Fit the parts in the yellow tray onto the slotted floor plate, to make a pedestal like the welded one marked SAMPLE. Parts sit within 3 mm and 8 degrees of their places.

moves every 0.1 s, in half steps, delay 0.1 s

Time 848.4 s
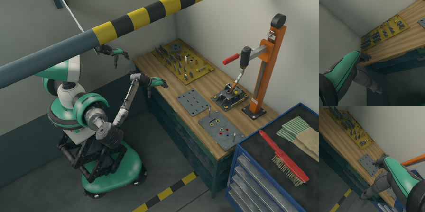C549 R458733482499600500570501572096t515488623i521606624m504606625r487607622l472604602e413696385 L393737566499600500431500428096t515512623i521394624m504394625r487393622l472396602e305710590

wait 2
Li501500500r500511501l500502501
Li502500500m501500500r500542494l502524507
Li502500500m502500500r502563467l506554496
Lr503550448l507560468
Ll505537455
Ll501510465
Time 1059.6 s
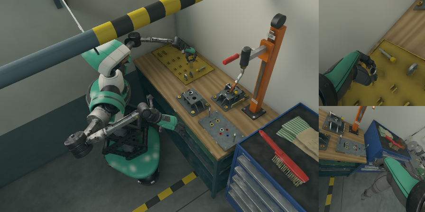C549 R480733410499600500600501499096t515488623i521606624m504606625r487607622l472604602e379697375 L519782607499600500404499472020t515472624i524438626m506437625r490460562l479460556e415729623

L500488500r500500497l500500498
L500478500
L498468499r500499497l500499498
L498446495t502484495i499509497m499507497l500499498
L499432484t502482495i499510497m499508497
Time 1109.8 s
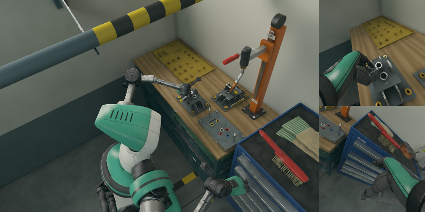C549 R542753338499600500591501541096t515488623i521606624m504606625r487607622l472604602e463721266 L507775508530594516548500412008t515470624i515437626m507457574r490460566l479461559e425721503

Lt500496500i501507500
Lt500496500i501507500
Lt500496500
Lt500498500i500501499
Lt501494498i501509497
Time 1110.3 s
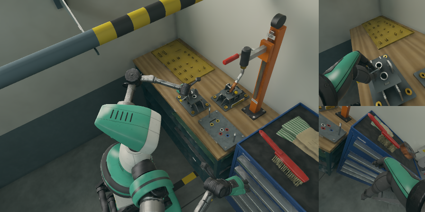C549 R542753338499600500591501541096t515488623i521606624m504606625r487607622l472604602e463721266 L507775508530594516548500412002t515467625i516443627m507457574r490460566l479461559e425721503

Lt502488496i503516494m500500497r500500497l500500497
Lt502483494i504520492
Lm500500497r500500497
Lt501483494i501519492m500500497r500500497l501499498
Lm500500497l501499498
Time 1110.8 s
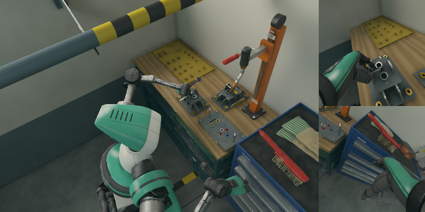C549 R542753338499600500591501541096t515488623i521606624m504606625r487607622l472604602e463721266 L507775508530594516548500412000t516466624i523445626m507457570r490460562l479460556e425721503

Lm500500497r500500497l501499498
Lt502483494m500500497r500500497l500500498
L500500500499500502500
L503500499495500509500m500500497r500499497l500500498
L504502500491500518500
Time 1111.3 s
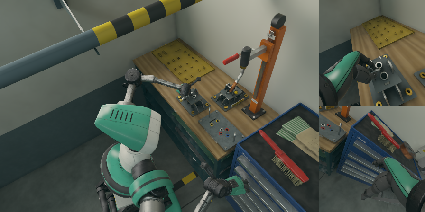C549 R542753338499600500591501541096t515488623i521606624m504606625r487607622l472604602e463721266 L507775508527595515548500412000t516466624i522445626m507457566r490460558l479460553e426721503

L508504502488500523500
L507506504488500523500t503482493m500499499r499499499l500499499
L505506503488500519500
L505504503491500513500t505483494m500499499r500498499l500499499
L505504503496500507500
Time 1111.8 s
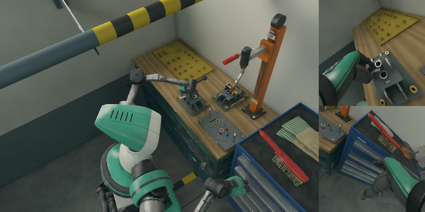C549 R542753337499600500591501541096t515488623i521606624m504606625r487607622l472604602e463721266 L508776509509599504548500412000t516465624i522446626m507456563r490458556l478458551e434720500

L509502505
L512502508
L515500510t506482494
L518500509
L516498508e514492491
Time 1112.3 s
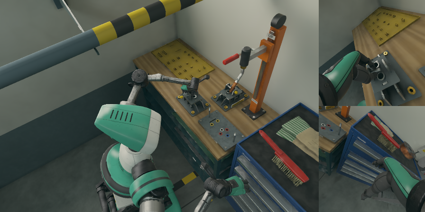C549 R542753337499600500591501541096t515488623i521606624m504606625r487607622l472604602e463721266 L511777511508600504548500412000t517465624i522445626m507456563r490457556l478458551e437721499

L512496506
Lt498491496i498511495m500499500r499500500
Lt497495498i497507497r499500501l500500501
L500500500t498500501i497499501m499501511r500503510l501503509
Lt499500502i498496502
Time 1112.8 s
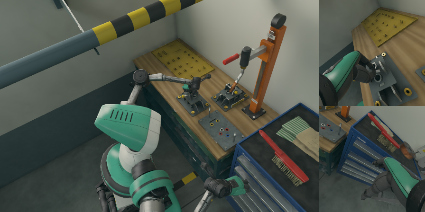C549 R542753338499600500591501541096t515488623i521606624m504606625r487607622l472604602e463721266 L513776512508600504548500412000t515461623i517450625m506456566r490459559l478459553e438719498

Lt500498501
Lt500501500i499496500m500500503
Lt500508500i499488500
Lt500515500i499484499
Lt500511500i498484498
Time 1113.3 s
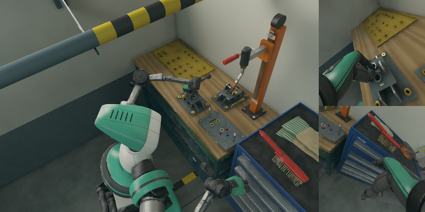C549 R542753338499600500591501541096t515488623i521606624m504606625r487607622l472604602e463721266 L513776511508600504548500412006t515468624i516438626m506457575r490460566l479461560e438719498

Lt500505500i499495499
Li500501500
hold
hold
L500500500
L496498500503500495500
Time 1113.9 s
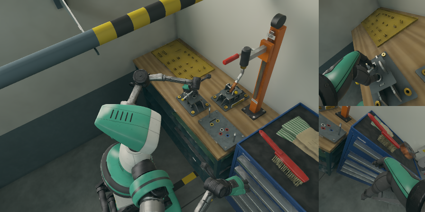C549 R542753338499600500591501541096t515488623i521606624m504606625r487607622l472604602e463721266 L513776511508600504548500412013t515473624i515433625m506457574r490460566l479461560e438720498

L491494495506500488500
L480490490509500482500
L472490485510500480500
L473494486511500479500
L480498490512500481500
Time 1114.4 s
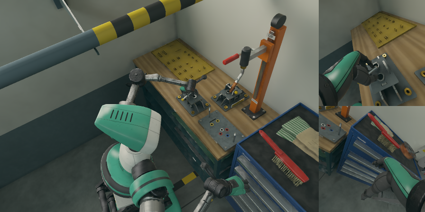C549 R542753337499600500591501541096t515488623i521606624m504606625r487607622l472604602e463721266 L509775509522597512548500412013t515473624i515433625m506457574r490460566l479461560e428720502

L489500494506500488500
hold
hold
hold
hold
L504500505502500501500t500499500i500501500
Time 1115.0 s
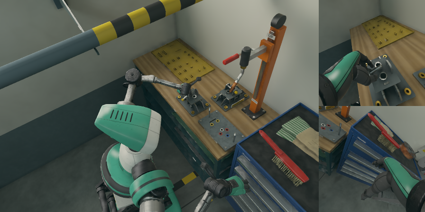C549 R542753338499600500591501541096t515488623i521606624m504606625r487607622l472604602e463721266 L508775508530594516548499412013t515473624i515433625m506457574r490460566l479461560e426721503

L507498508t500495499i500504499m500500499l500500499
L506498505t500498500i500502500m500499500l500499500
Lt500496500i500504500m500499500
Lt500497500m500500501
Lt500496500i500504500
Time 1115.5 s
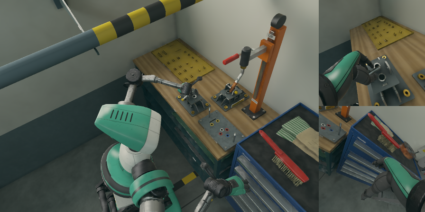C549 R542753338499600500591501541096t515488623i521606624m504606625r487607622l472604602e463721266 L509774510529594516548500412008t515469624i516437625m506456574r490460566l479460560e427721502

Lt500496500i500504500l500501500
Lt500496500i500504500
Lt500496500i501505500
Lt499500500i500502500
Lt500494498i501506498m500500498r500499499l500500499
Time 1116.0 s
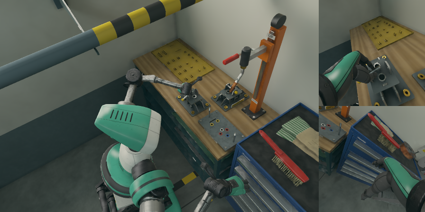C549 R542753337499600500591501541096t515488623i521606624m504606625r487607622l472604602e463721266 L509774510529594516548500412002t515465625i516441626m506456575r490460566l479461560e427721502

Lt501487495i502512495m500500497r500500497l501500497
Lt502482494i503516494m500500497
Lt502484494m500500497r500500497l501499497
Lt502483494m500500497r500500497l501499497
Lt502484494m500500497r500500497
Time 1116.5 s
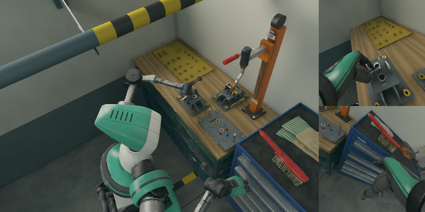C549 R542753337499600500591501541096t515488623i521606624m504606625r487607622l472604602e463721266 L509774510529594516548500412000t515464624i517443625m506456571r490460562l479461556e427721502

Li502516494m500500497r500500497l500500498
hold
Lm500500497r500499497l500500498
L502504501496500507500
L505508503492500516500m500500497l500499498
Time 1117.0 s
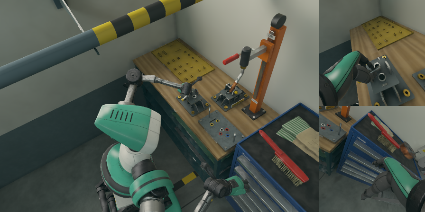C549 R542753337499600500591501541096t515488623i521606624m504606625r487607622l472604602e463721266 L509775510527595515548500412000t515464624i516443625m506456566r491459558l479460553e427721502

L508510502486500522500e531494489
L508510502486500522500m500499497r499499499l500499499e531492487
L505506503490500520500
L504506502493500514500
L505504503496500507500r500498499l500499500
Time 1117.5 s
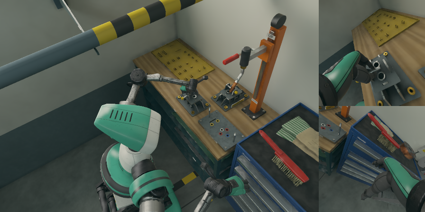C549 R542753337499600500591501541096t515488623i521606624m504606625r487607622l472604602e463721266 L510777510510599505548500412000t515464624i516443625m506455563r490459556l478459551e435720499

L507502504
L509500505
L509500505
L506498505
L506498505
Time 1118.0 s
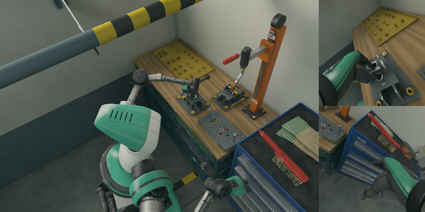C549 R542753337499600500591501541096t515488623i521606624m504606625r487607622l472604602e463721266 L512777511508600505548500412000t515464624i516443625m506455563r490457556l478458551e437720499

hold
hold
hold
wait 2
L505496503
L511494506500502500500
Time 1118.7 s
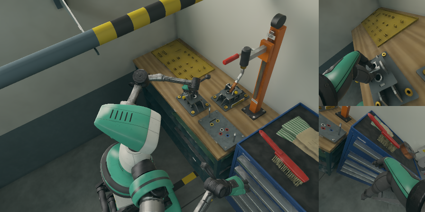C549 R542753337499600500591501541096t515488623i521606624m504606625r487607622l472604602e463721266 L513777512509600505548500412000t515464624i516443625m506455563r490457556l478458551e438720498

L511496506
L507500504
L506500501
L504498500
L502498501
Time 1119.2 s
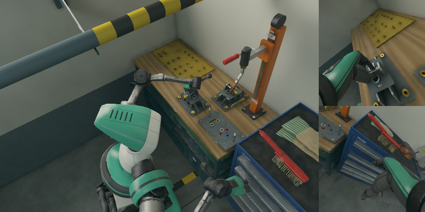C549 R542753338499600500591501541096t515488623i521606624m504606625r487607622l472604602e463721266 L515776513509600505547500412000t515464624i516443625m506455563r490457556l478458551e439720498

hold
L501498503
hold
L499500502
hold
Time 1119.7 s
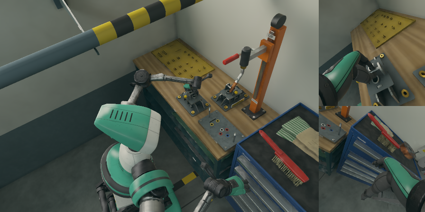C549 R542753337499600500591501541096t515488623i521606624m504606625r487607622l472604602e463721266 L515776513509600505547500412000t515464624i516443625m506455563r490457556l478458551e439720498

L500500500
hold
L503500499
hold
hold
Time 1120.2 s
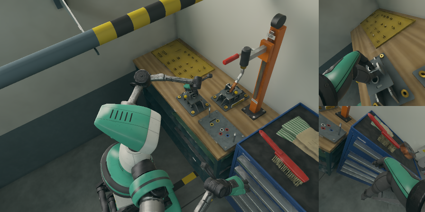C549 R542753338499600500591501541096t515488623i521606624m504606625r487607622l472604602e463721266 L516776513509600505547500412000t515464624i516443625m506455563r490457556l478458551e440720497

hold
hold
L502500501
Lt503485495i503516493
hold
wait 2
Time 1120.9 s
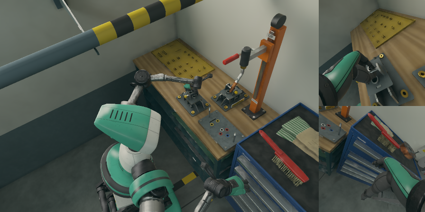C549 R542753338499600500591501541096t515488623i521606624m504606625r487607622l472604602e463721266 L516777513509600505547500412000t515464624i516443625m506455563r490457556l478458551e440720497

L504500502
L507500504
L509500505
L509500505
L509500505
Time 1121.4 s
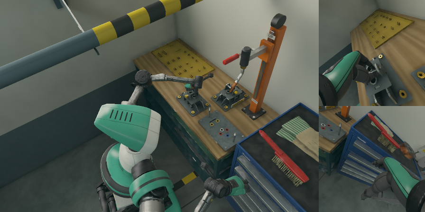C549 R542753337499600500591501541096t515488623i521606624m504606625r487607622l472604602e463721266 L517777514509600505548500412000t515464624i516443625m506455563r490457556l478458551e442720497

L509500505
L504500502
L498500499
L496498498
L496500498t502489496i502511496
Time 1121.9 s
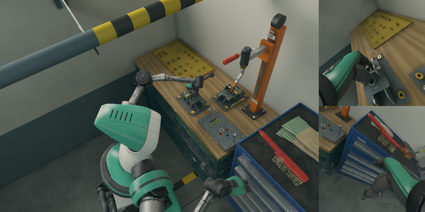C549 R542753338499600500591501541096t515488623i521606624m504606625r487607622l472604602e463721266 L518777515509600505547500412000t516464624i516443625m506455563r490457556l478458551e442721497

L496500498t500497499i500503499
Lt500501500i500499500
Lt500501500i500499500
Lt500502500i500499500
Lt500502500i499498500
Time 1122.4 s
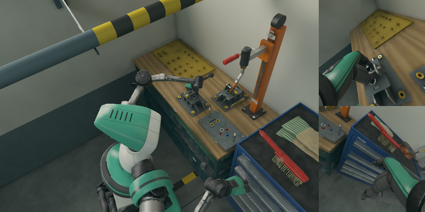C549 R542753337499600500591501541096t515488623i521606624m504606625r487607622l472604602e463721266 L518777514509600505547500412004t515466624i516441625m506455563r490457556l478458551e442721497

Lt500503500i499497500
hold
Li500498500m500500502r500501502l500500502
Lt500501500m500501507r500502506l501502505
Li500499500m500501505r500501504l500501503
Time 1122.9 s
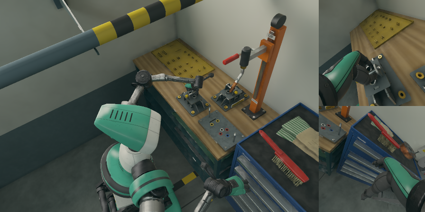C549 R542753337499600500591501541096t515488623i521606624m504606625r487607622l472604602e463721266 L518777514509600505547500412008t515469624i516437625m506456565r490458558l478459553e442721497

Lm500501507r500503504l501502505
Lm500500505r500502504
Lm500500505
Ll500500502
L500498500t500503500i500497500r500500502
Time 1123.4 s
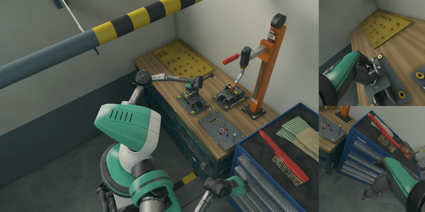C549 R542753337499600500591501541096t515488623i521606624m504606625r487607622l472604602e463721266 L518777514509600505547500412008t515470624i515437625m507457573r490461564l479461559e442721497

L500494500
L500486500r500499501
L498468499e501484494
L498450499t500504500i499496500e498474490
L500432500t500509500i499491500
